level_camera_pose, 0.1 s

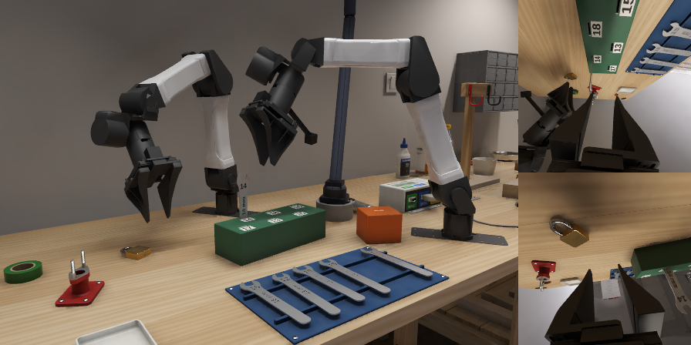R -219 231 818, 41 79 -45, 76 -2 65, 44. L 20 121 843, -44 79 -43, 56 -13 -82, 36. Camera 310, 0 17 99, 100 1 0
R445558455541579455576498565044 L505530461456579457556487418036

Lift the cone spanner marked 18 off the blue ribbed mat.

R448558452540580455576498565044 L515527459456577455547477415036
